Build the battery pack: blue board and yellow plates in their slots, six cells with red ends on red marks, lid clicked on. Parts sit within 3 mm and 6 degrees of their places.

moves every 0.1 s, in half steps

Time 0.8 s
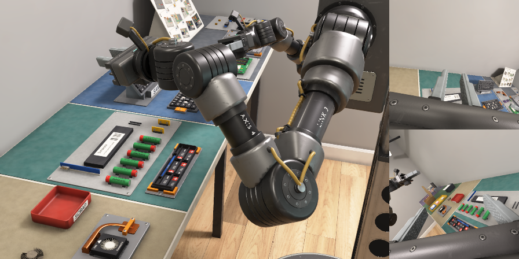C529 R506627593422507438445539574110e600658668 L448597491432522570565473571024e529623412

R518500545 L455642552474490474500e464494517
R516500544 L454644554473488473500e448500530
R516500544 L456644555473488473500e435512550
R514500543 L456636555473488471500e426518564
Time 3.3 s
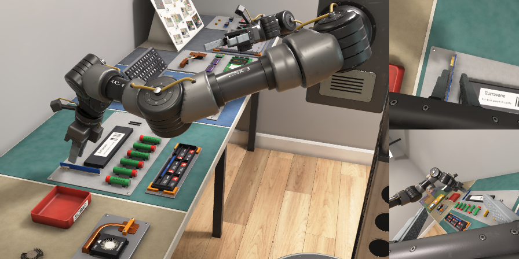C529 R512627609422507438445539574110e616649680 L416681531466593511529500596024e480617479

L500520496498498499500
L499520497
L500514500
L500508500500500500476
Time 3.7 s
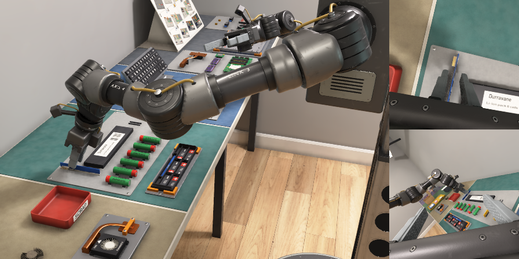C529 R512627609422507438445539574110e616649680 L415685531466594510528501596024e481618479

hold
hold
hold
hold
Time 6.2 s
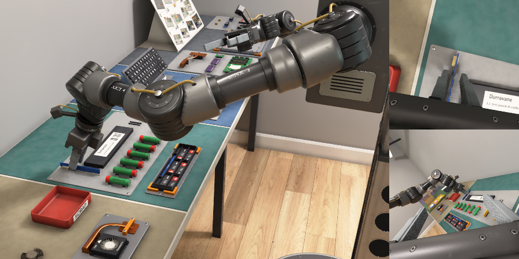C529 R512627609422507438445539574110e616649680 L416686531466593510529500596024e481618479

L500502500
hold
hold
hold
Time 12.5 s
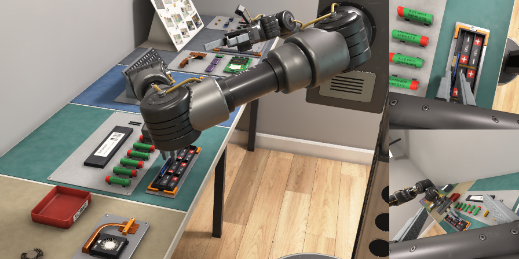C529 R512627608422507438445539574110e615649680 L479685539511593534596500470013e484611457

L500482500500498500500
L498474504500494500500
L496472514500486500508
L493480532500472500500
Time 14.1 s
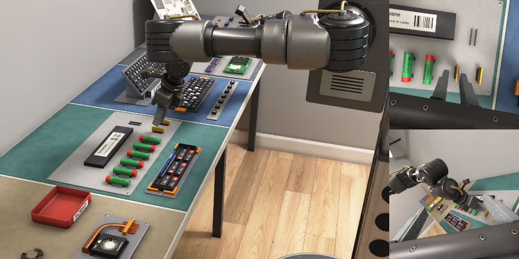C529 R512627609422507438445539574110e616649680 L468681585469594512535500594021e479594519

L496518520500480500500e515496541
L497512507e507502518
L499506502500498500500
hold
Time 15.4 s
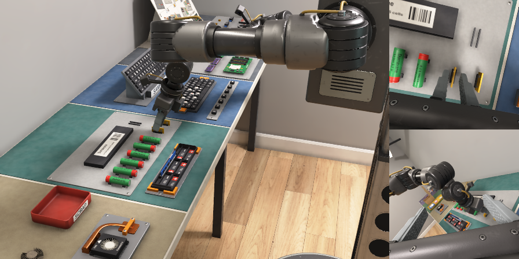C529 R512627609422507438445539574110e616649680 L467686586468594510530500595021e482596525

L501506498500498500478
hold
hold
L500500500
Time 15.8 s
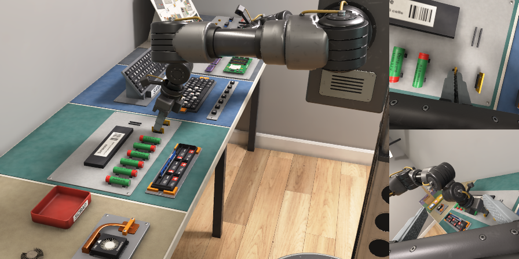C529 R512627609422507438445539574110e616649680 L468687586468594509529500596003e482597525

hold
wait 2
L500492500
L500482500
L501468498
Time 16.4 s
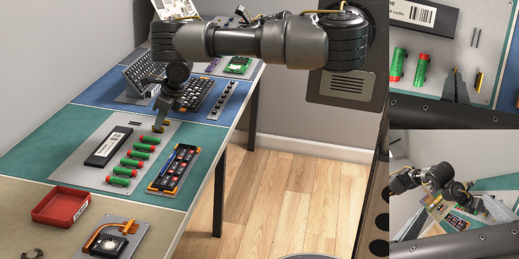C529 R512627609422507438445539574110e616649680 L468686586468594509529500596002e482596525

L501462492
L505468474
L512480448500500500500e482472457
L519492417e476468435
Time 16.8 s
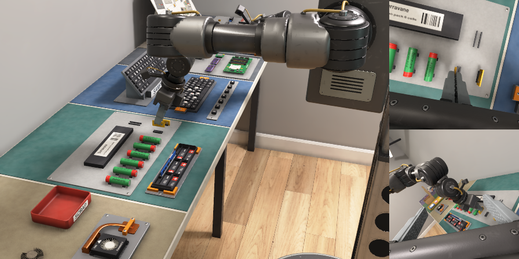C529 R512627609422507438445539574110e616649680 L469680581468594510529500596002e479591520

L525498389e474472414
L528500375
L531500369
L532500368e486478398
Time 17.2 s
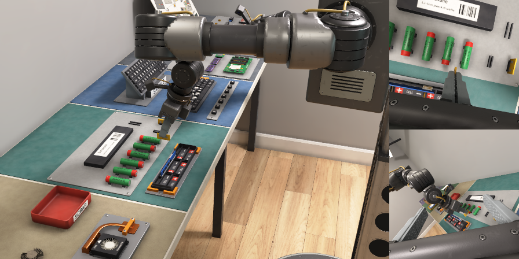C529 R512627609422507438445539574110e616649680 L474679558468594510529500596002e475587501

L531502369e490472402
L530502376e499480403
L527504388
L520508415
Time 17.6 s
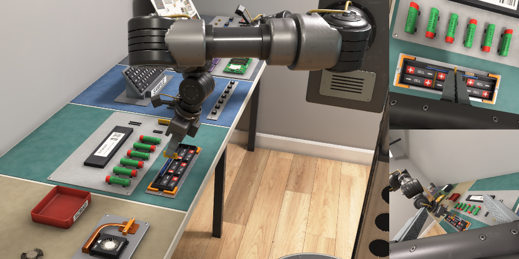C529 R512627609422507438445539574110e616649680 L480679533468594510529500596002e474584481

L513512440
L508514466
L504514486e504522480
hold
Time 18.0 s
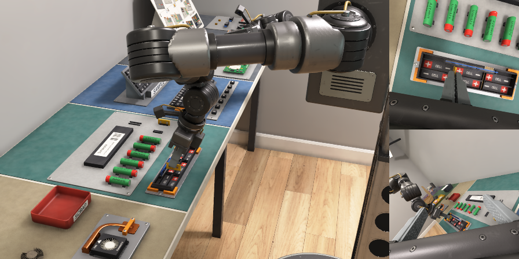C529 R512627609422507438445539574110e616649680 L482682525468594510529500596002e475587473

L500506500
hold
L500502500
hold
hold
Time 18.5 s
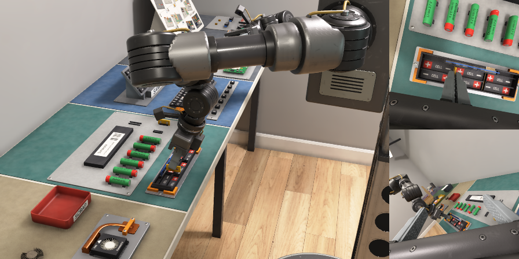C529 R512627609422507438445539574110e616649680 L482683525468594510529500596002e475588472

L500502500
L500504500500502500500
L500506500
L500508500
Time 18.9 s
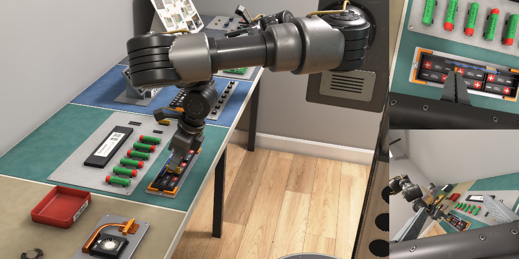C529 R512627608422507438445539574110e616649680 L482684525468594510530500595002e475589472

L500508500
L500508500
L500508500
L500508500
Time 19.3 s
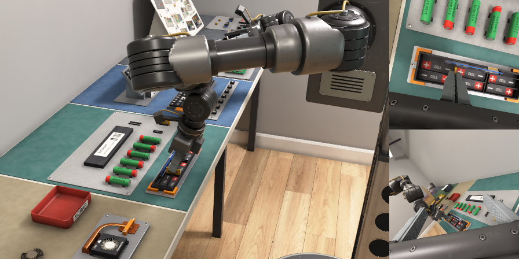C529 R512627609422507438445539574110e616649680 L482686525468594510530500595002e475591472

L500508500
hold
hold
L500502500
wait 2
L500502500500500500512
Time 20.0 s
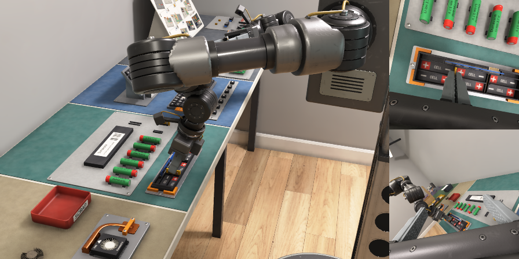C529 R512627609422507438445539574110e616649680 L482686525468594510530500595002e476591472

hold
hold
hold
L500494500
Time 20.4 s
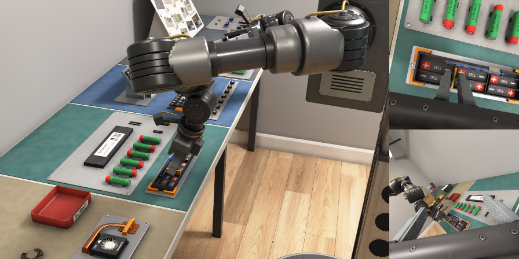C529 R512627609422507438445539574110e616649680 L481687525468594510530500595014e476592472

L501486498
L501474503
L500466509
L496466529500500500508
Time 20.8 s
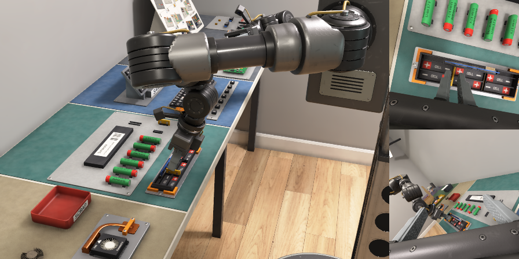C529 R512627608422507438445539574110e616649680 L482682526468594510530500595014e475588473

L493478556
L487488586
L483496613
L481498629e500496620
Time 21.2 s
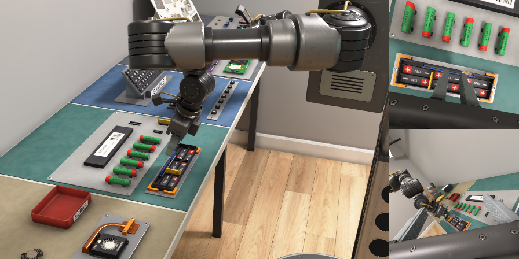C529 R512627608422507438445539574110e616649680 L479679541468594510530500595022e474586488

L482500636e507498623
L481498638501500503500e515502620
L484500637e523506617
L483500634
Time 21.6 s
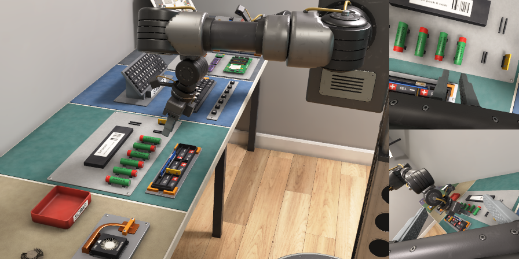C529 R512627609422507438445539574110e616649680 L476679568468594510530500596022e477586512

L483498634
L483502619
L486508603
L490514574
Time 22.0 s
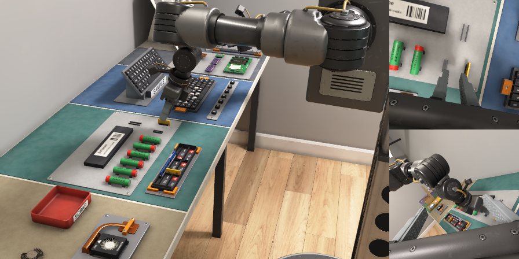C529 R512627609422507438445539574110e616649680 L473680593468594510530500596022e484588532

L492518549
L493518525
L496512509
L500506500
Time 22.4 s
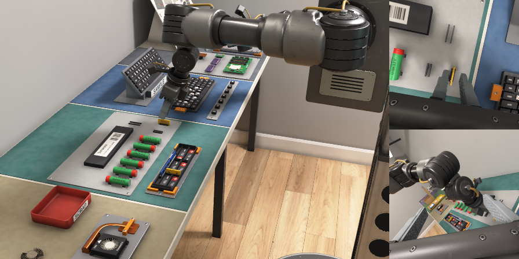C529 R512627609422507438445539574110e616649680 L472683600468594510530500595022e488591539

L501504498
hold
hold
hold
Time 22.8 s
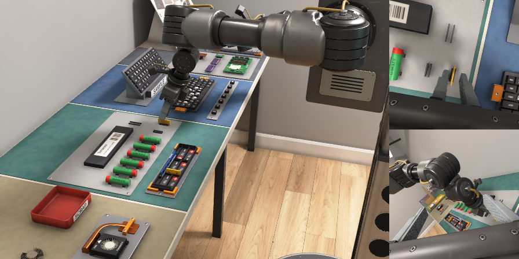C529 R512627609422507438445539574110e616649680 L472684600467594510530500595022e488592538

L500506500
L498512499
L499516497
L499516497502500501500
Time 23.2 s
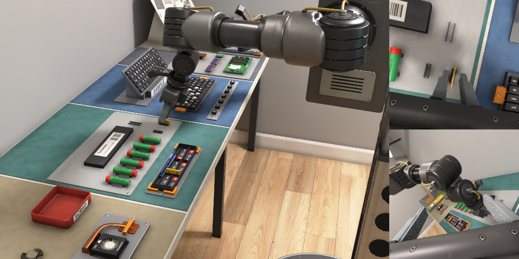C529 R512627609422507438445539574110e616649680 L471686599467594510530500595022e488593539

L500512500
L500506500500500500478
L502502501
hold
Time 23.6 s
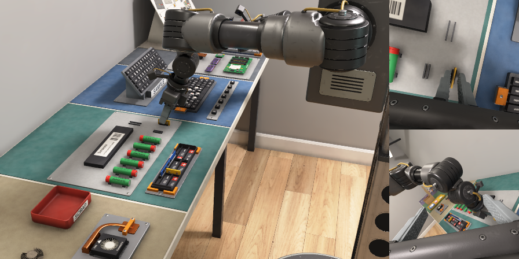C529 R512627609422507438445539574110e616649680 L472687599467594510530500595008e489594538

hold
hold
hold
L500498500
L500490500
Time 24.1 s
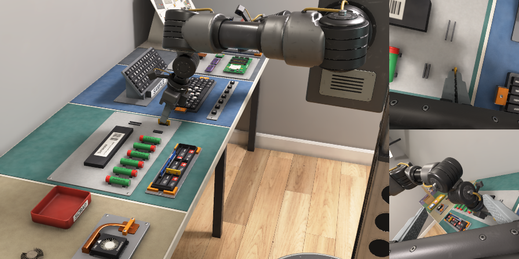C529 R512627609422507438445539574110e616649680 L472687599467594510530500595002e489594539

L501480498
L502468496
L502462490
L509468465
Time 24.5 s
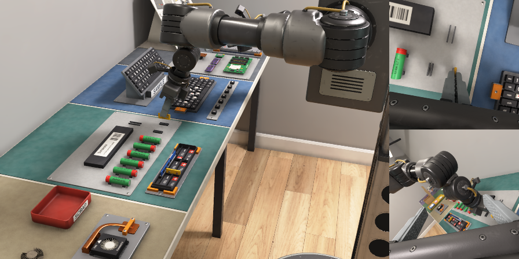C529 R512627609422507438445539574110e616649680 L472681598467594510530500595002e487591537

L518482434e470478448
L526492400e463484425
L533498375e460480411
L537500361e464470408
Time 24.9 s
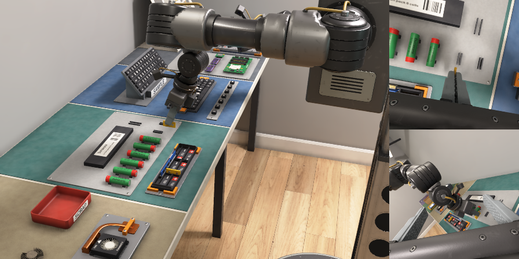C529 R512627609422507438445539574110e616649680 L477679578467594511530500595002e480587523

L537500359e469470410
L538502362e475482413
L537504370
L529508393
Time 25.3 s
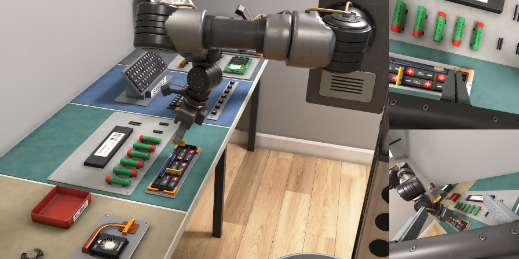C529 R512627609422507438445539574110e615649680 L485680551467594511530499595002e475583505

L521512422
L513516455
L506516481
L502510495
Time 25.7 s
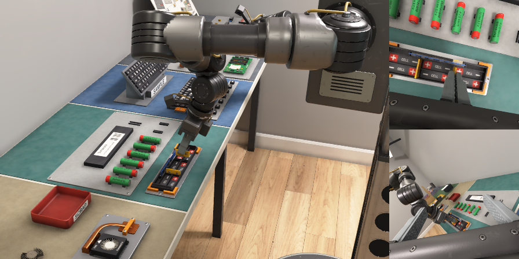C529 R512627609422507438445539574110e615649680 L487682543467594510530500595002e474585498

L499506497
hold
L500502500
hold
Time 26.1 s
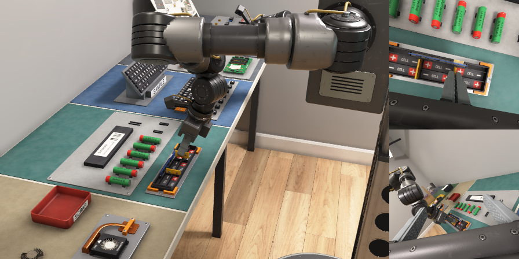C529 R512627608422507438445539574110e615649680 L487683543467594510530500595002e474586497

hold
hold
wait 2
L500502500
L498504499
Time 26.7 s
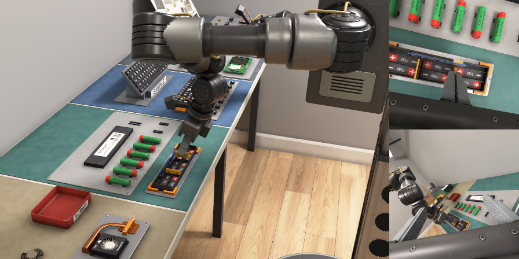C529 R512627608422507438445539574110e615649680 L487683543467594510530500595002e474586498

L498506499
L500508500
L502508501
L502510501
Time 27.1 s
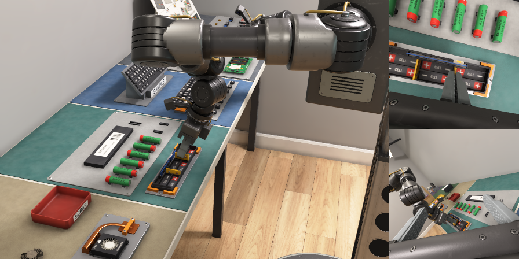C529 R512627608422507438445539574110e615649680 L487685543467594510530500596002e474588497

L500510500
L501508498
L498504499
L500504500
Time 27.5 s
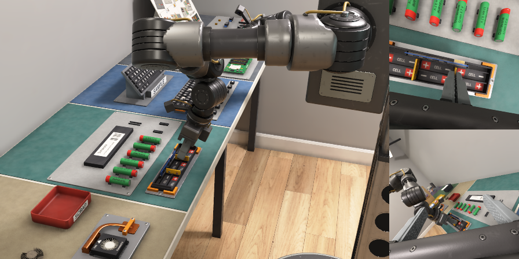C529 R512627608422507438445539574110e615649680 L487686543467594510530500595002e474589497

L500502500
hold
hold
L500500500500500500512
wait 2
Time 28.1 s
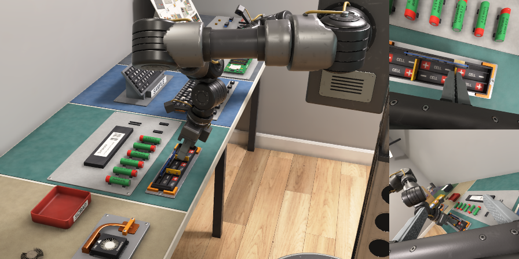C529 R512627609422507438445539574110e615649680 L487687543467594510530500595007e474589497

hold
hold
hold
L500494500
L500486500
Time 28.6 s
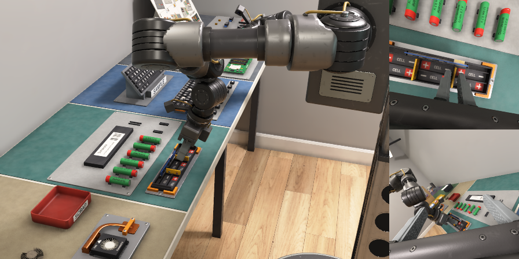C529 R512627609422507438445539574110e615649680 L487686543467594510530500596014e474589497

L497476501
L497466503500504500500
L493468510500516500540
L484476521500534500540
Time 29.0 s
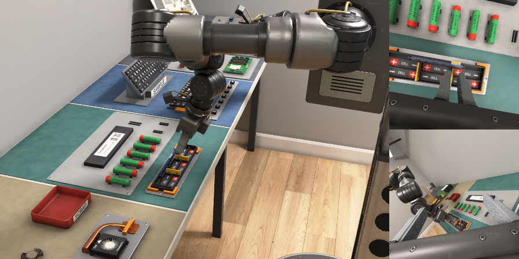C529 R512627609422507438445539574110e615649680 L486680544468594513537500593014e474584496

L474488534500552500540
L465496541500568500540e498504440
Re501498498 L459500550500578500540e500504445
L456500555500584500530e501504459
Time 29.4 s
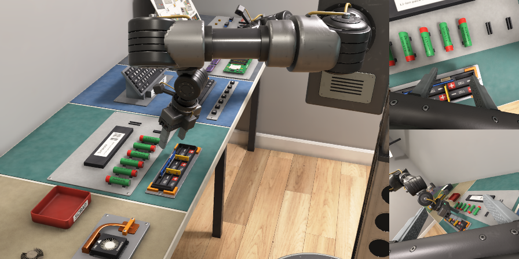C529 R512627608422507438445539574110e615649680 L479679553477594525575501566071e474585486

Re504498495 L458498556502584501500e501502477
L459500554502584501500
L456498555500584500500
L457500553500582500500
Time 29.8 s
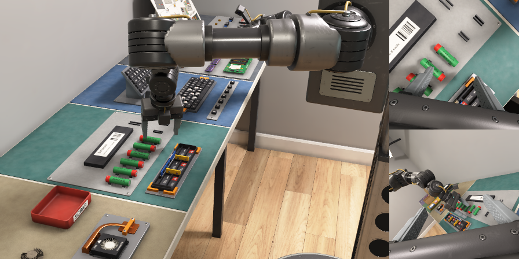C529 R512627608422507438445539574110e616649680 L470679564495594533599500515079e474584485

L461504549500574500500
L470510539500562500500
L476514531502548501500
L486520518502532501500
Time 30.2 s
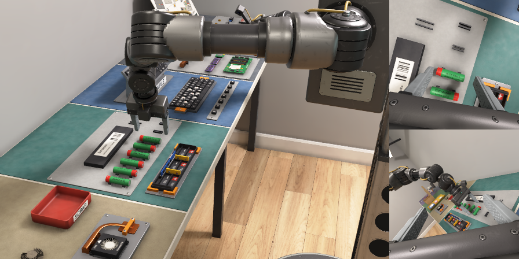C529 R512627609422507438445539574110e616649680 L464681571508594533597500475079e474585495

L492518509500516500500
L497512503500506500500
L500506500
hold
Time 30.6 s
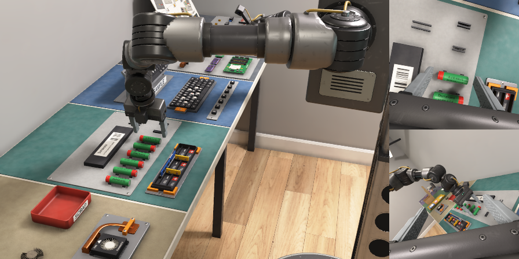C529 R512627609422507438445539574110e616649680 L464684572510594533596500471079e474586498

hold
hold
L500506500
L501512498
L501514498
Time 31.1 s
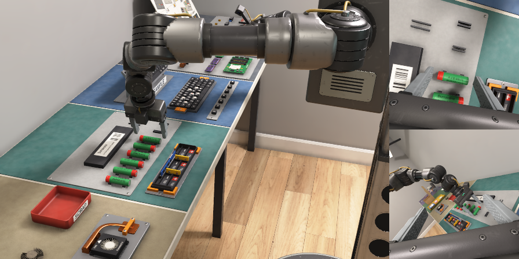C529 R512627609422507438445539574110e616649680 L464685572510594533596500471079e474587498

L500510500499500502460
L500504500499500502460
L500500500500500500460
L500500500500500500460
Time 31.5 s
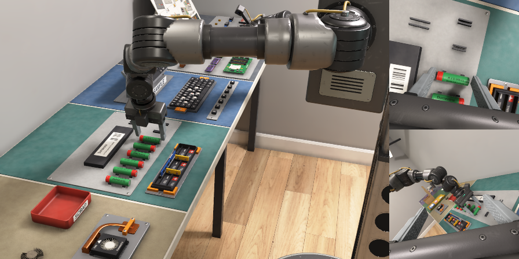C529 R512627609422507438445539574110e616649680 L464686572509594532596500471064e474588499

L500500500500500500460
L500500500500500500490
L500498500500500500490
L500490500500500500490
L500480500
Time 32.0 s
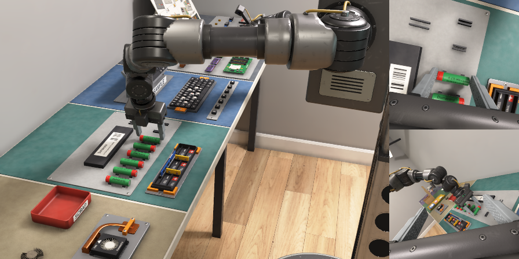C529 R512627609422507438445539574110e616649680 L464686572509594532596500471064e474588499

L501466498
L503460497500496500500
L508466492500484500500
L514478489500472500500
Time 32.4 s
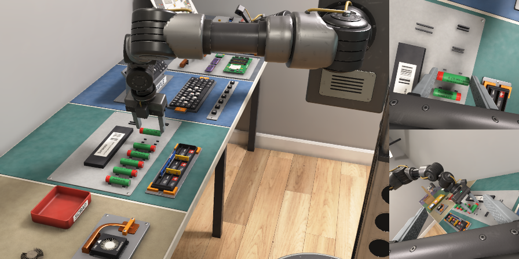C529 R512627609422507438445539574110e616649680 L464679571508594533597501475064e474583496

Re500500500 L522490479500456500500e498494464
L529496473501442498500
L535498470501430498500
L538500468500424500500
